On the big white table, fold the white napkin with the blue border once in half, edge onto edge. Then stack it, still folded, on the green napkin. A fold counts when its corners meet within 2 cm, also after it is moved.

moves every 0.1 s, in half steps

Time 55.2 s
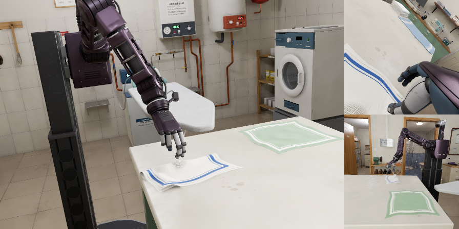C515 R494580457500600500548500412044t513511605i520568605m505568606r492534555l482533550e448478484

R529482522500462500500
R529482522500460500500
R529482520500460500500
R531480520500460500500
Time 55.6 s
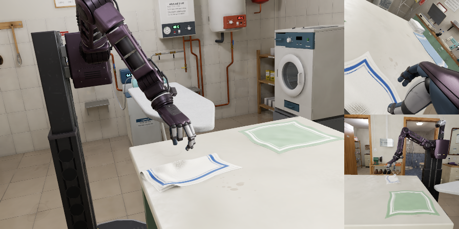C515 R499577460500600500570500428044t513511605i520568605m505568606r492534555l482533550e447476484

R531480522500462500500
R529480522500462500500
R529482522500462498500
R529482520500460498500
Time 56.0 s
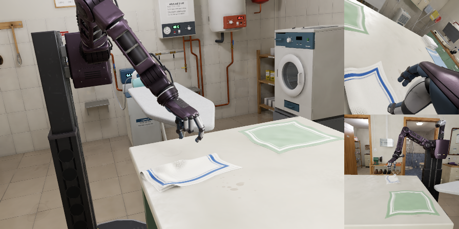C515 R505573464500600500586500449044t513511605i520568605m505568606r492534555l482533550e446475485

R529482522500460500500
R529482522500462500500
R531482522500462500500
R529482522500462500500
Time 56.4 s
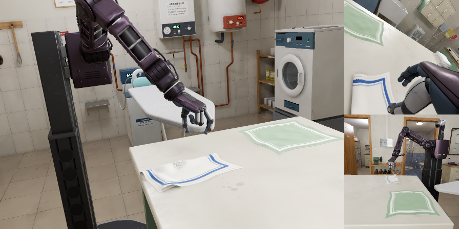C515 R511570468500600500596500473044t513511605i520568605m505568606r492534555l482533550e447475485

R529482522500462500500
R529482522500462500500
R529482520500460500500
R529482520500460500500
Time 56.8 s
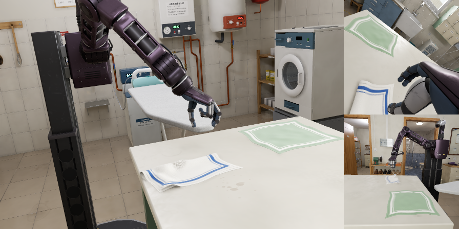C515 R517566472500600499600500499044t513511605i520568605m505568606r492534555l482533550e449475485

R529480522500462500500e508516494
R529480522500462500500e510520493
R531480522500462500500e514520495
R531482522500462500500e520522495
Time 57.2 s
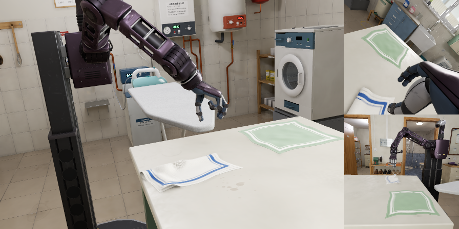C515 R523563475500600500597500525044t513511605i520568605m505568606r492534555l482533550e451478485

R527484520500464498500e518520497
R517488513502476498500e512516497
Re506510498
R502498504500498500500
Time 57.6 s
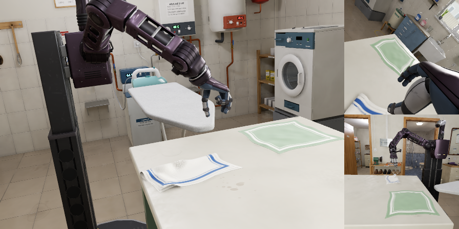C515 R526560478500600500591500542044t513511605i520568605m505568606r492534555l482533550e454480485

hold
hold
hold
R498502502
R498514502e498520498
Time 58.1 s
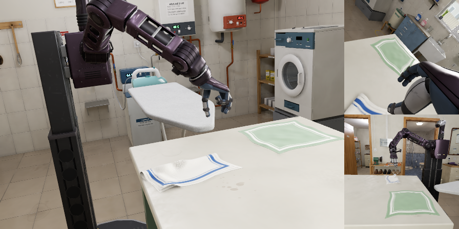C515 R526561478500600500591500542044t513511605i520568605m505568606r492534555l482533550e454480485

R498530502e498536498
R500546502e500552498
R500556502e502558496
R500558502e502558496
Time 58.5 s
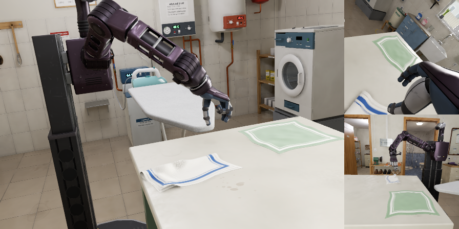C515 R526569478500600500591500542044t513511605i520568605m505568606r492534555l482533550e454488484

R500552502e502554496
R500544502e500548498
R498538504e500544500
R498540504e500546500
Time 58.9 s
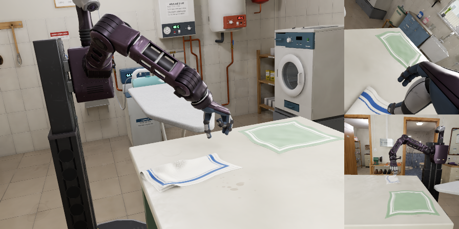C515 R526579478500600500591500542044t513511605i520568605m505568606r492534555l482533550e454498484

R500542502e500548500
R500536502e500544500
R500520502e500528502
hold
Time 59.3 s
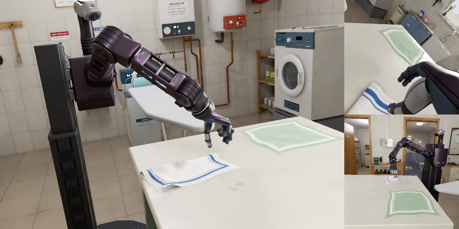C515 R526585478500600500591500542044t513511605i520568605m505568606r492534555l482533550e454505484

hold
R498500502
hold
hold
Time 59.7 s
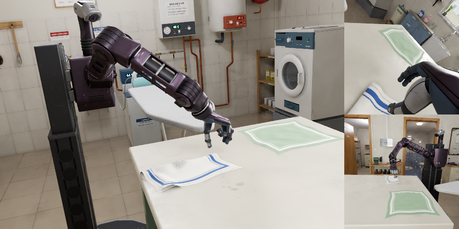C515 R526585478500600500591500542044t513511605i520568605m505568606r492534555l482533550e454505485

R494520494500504500500
R491540485500506502500
R491550485500506502500
R497546490
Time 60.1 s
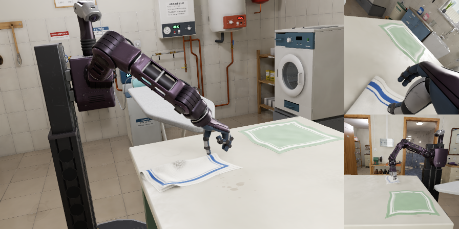C515 R525592476499600500592501539044t513511605i520568605m505568606r492534555l482533550e454509483

R498536498
R498526502
R498514502
hold
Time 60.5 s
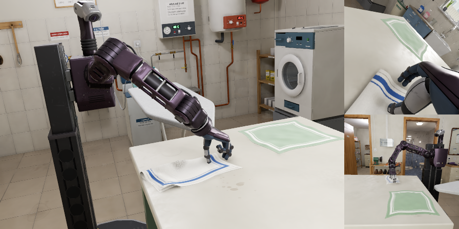C515 R525597475499600500592501539044t513511605i520568605m505568606r492534555l482533550e455513482

R500500502
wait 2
R500504502
R500510502
R500516502
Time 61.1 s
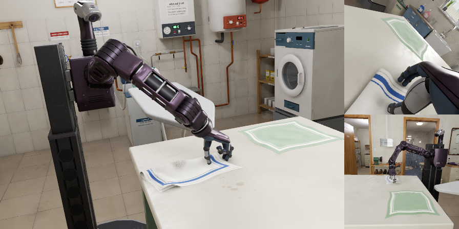C515 R525598475499600500592501538044t513511605i520568605m505567605r492534555l482533550e455514481

R498516502
hold
hold
Rt500506500i500495500m500495500
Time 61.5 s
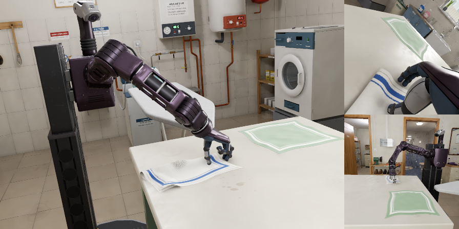C515 R525598475499600499592501538045t512510605i520568605m505567605r492534555l482533550e455515482

R496514500
R494514500i500495500
R492512498i500495500m500495500
R492512498t500505500i500495500m500495500
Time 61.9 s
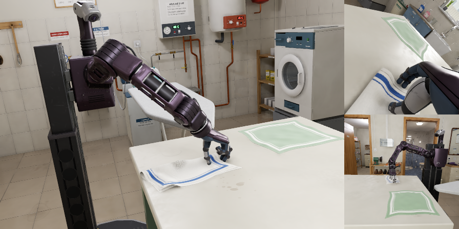C515 R524598475499600499592501538035t512514604i520562605m505562605r492534555l482533550e455514481

R492512500t500504500i500495500m500495500
R492510500t500504500i500495500m500495500
R492510500t500504500i500495500m500495500
R492512498t500504500i500495500m500495500
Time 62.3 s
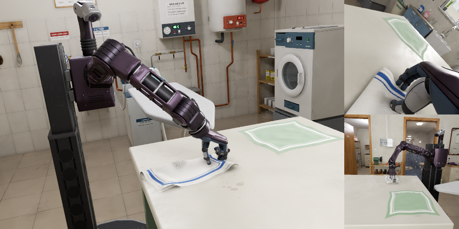C515 R523598474499600500592501538025t512518604i520558606m505556605r492534555l482533550e454514481

R492512498t500504500i500494500m500495500
R490510497t500504500i499494500m500495500
R490512499t500499500i499493499m500495500
R490512497i499492499m500495500
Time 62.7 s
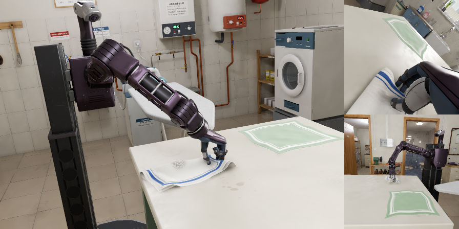C515 R522598474500600500592500538018t512521604i520554606m505550605r492534555l482533550e453514481

R490512497i500492499m500495500
R488510497i500494500m500495500
R488512497i500493500m500495500
R488512497i499493500m500495500
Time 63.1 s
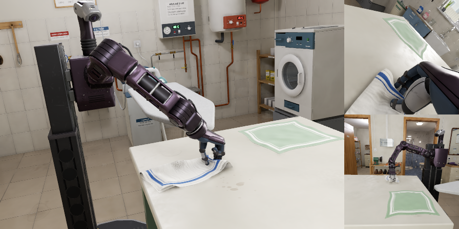C515 R521598473501600500592499538015t512519604i521551607m505544606r492534555l482533550e452514481

R488512499i499490498m500494499
R488512499i499489497m500494499
R490512499t500504500i499494498m500499499
Rt501509499i498495498m500498498r500500499l500500499
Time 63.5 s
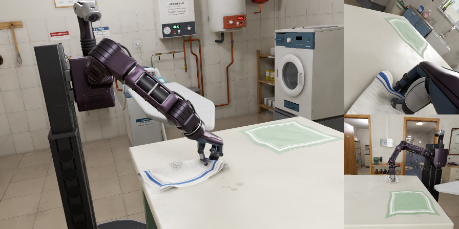C515 R520598473500600500592500538005t512522604i520541605m505540605r492534555l482533550e451513480

Rt501513497i498495498m500496497r500500497l500500498
Rt502514497i498493498m499493497
Rl501500498
R500508502r500500498l501501498
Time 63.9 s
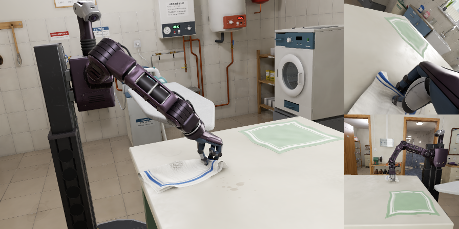C515 R519598473499600500592501538001t512525604i519539605m504540605r492534552l482533547e451513480

Rt502514496i498493497m500492496r500500498
Rr500500498l500500498
R500506502r500500498l500500498
R500498502r500500498
R502490502r500500498l500500498
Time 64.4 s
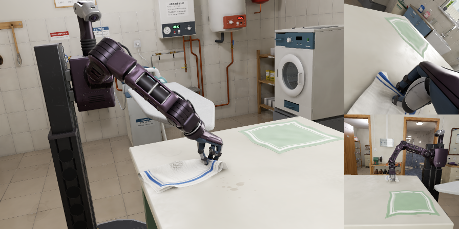C515 R519598473499600500592501539001t512525604i519539605m504539605r492534549l482534545e451513481

R504482504i498493497m500492496r499501498l500501498
R508478506
R508478506
R508484506t501516496i497493497r500501499
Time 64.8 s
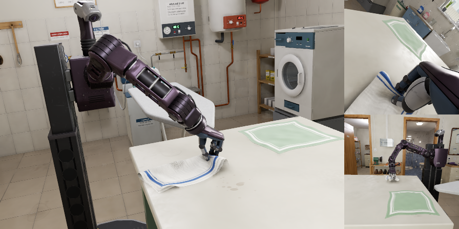C515 R521594473499600500592501539001t513525604i520538604m506539605r491534548l482535543e452510482

hold
Rr500501499
Rr500501500
Rt501516495
hold
Re490514491
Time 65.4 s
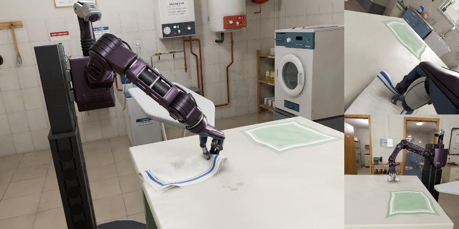C515 R521594474499600500592501539001t513525604i519538604m506539606r492536547l482535543e452510482

Re483520487
Re479524485
Re479526485
Re479530485
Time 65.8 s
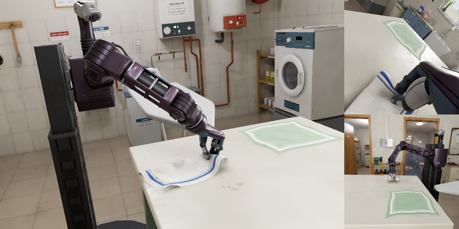C515 R521594474499600500592501539001t513525604i519538604m506539606r492536547l482535543e448513479

Re481528487
R500498502e483526489
Re483528489
Re485530489
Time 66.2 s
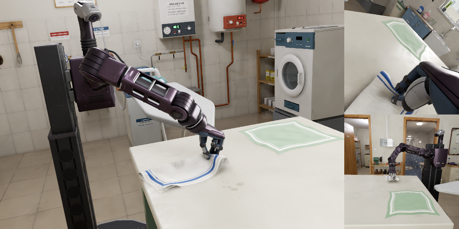C515 R521594474499600500592501539001t513525604i519538604m506539606r492536547l482535543e444518477

R506496502500502500500e490528491
R520488503500504500500e502522496
R536480506500506500500
R554472509500506500500
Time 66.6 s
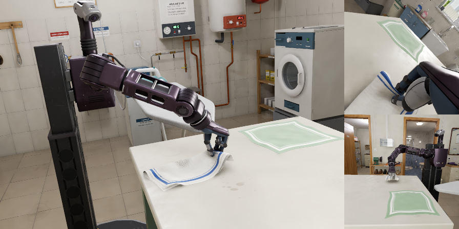C515 R526591474499600500593501536001t513525604i519538604m506539606r492536547l482535543e444522476

R567468512500508498500
R581464515500510498500
R589466513498510498500
R594472510498512500500e584638537
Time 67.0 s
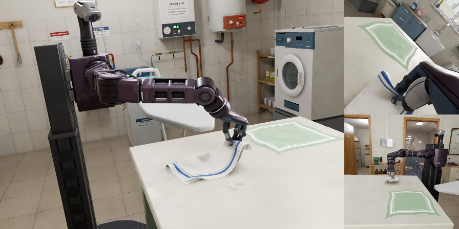C515 R542585476500600500595500531001t513525604i519538604m506539606r492536547l482535543e453536477

R596476510500512500500
R601476520500510500500
R599480528496508494500
R592484534493506484500
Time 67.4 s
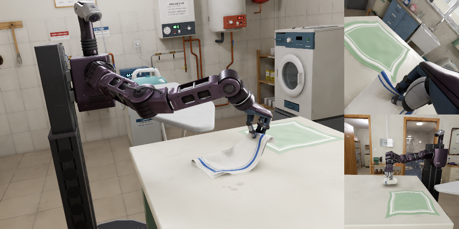C515 R560582479501600501597499524001t513525604i519538604m506539606r492536547l482535543e474550490

R588488537490506473500
R586494539488506467500
R588496543486508463500
R589496545486508461500
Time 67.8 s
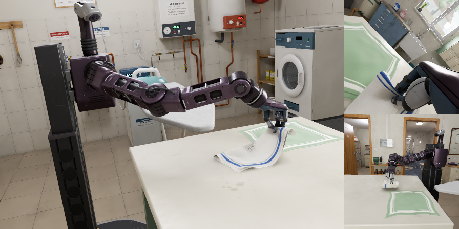C515 R578581487521598494596481519001t513525604i519538604m506539606r492536547l482535543e483552499

R585496551488506461500
R577496559488502465500
R564496570490498473500
R547496583495492484500
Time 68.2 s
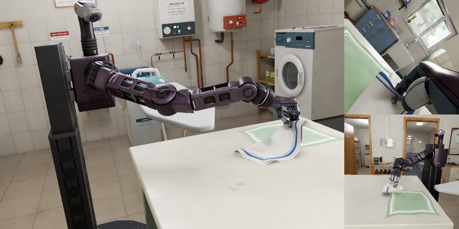C515 R593581499539591488591464520001t512525604i519538604m506539606r492536547l482535543e489555508

R534496594498486492500
R524496598498482496500
R522496599498482496500
R522498597500482496500
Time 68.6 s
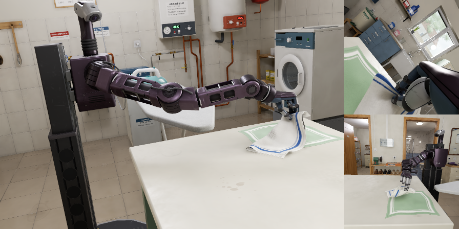C515 R599581517543590492587461531001t512525604i519538604m506539606r492536547l482535543e494556516

R519512593500482496500
R515530587498484492500
R509544577499488488500
R504552560499492484500
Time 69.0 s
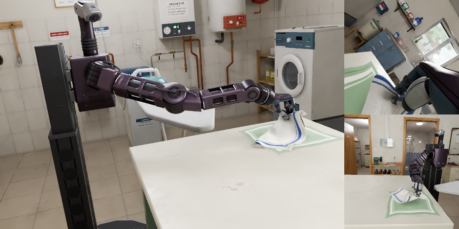C515 R602588534548587496581457539001t512525604i519538604m506539606r492536547l482535543e497559524

R501548544499494484500
R498540532499496486500
R497526520499498490500
R497512512500498494500
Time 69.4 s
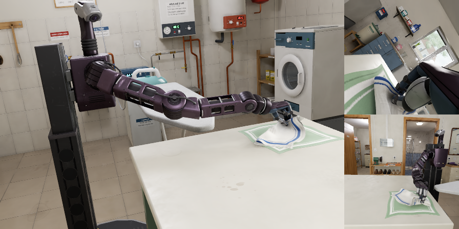C515 R603595539556583496577451541001t512525604i519538604m506539606r492536547l482535543e495565527

hold
hold
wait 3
R496496500
hold
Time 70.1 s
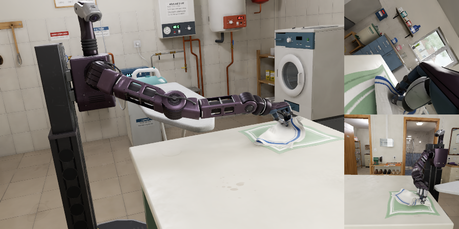C515 R603595539556583497576450541001t512525604i519538604m506539606r492536547l482535543e495565528

R494496502
hold
hold
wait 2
Rt501510497i500499500m499499498r500500501l500500501
